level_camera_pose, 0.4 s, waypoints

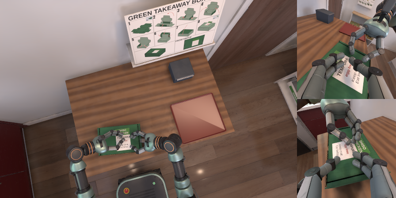R -83 1052 -4, -81 58 3, 6 4 100, 29, tips 0 -24 145, 12 23 146, -12 22 147. L -145 1040 16, 83 47 30, 45 -24 -86, 10, tips 0 14 146, 12 -13 147, -12 -13 147. Base. Camera 1147, 0 98 21, 100 0 0
R479763249419558503506504600029t500500500i500500500m500500500 L464760254583547530545476414010t500500500i500500500m500500500 B500500500

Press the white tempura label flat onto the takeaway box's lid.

R479764249419558502507505600031m500505502 L464761251586544526535488407010 B500499500
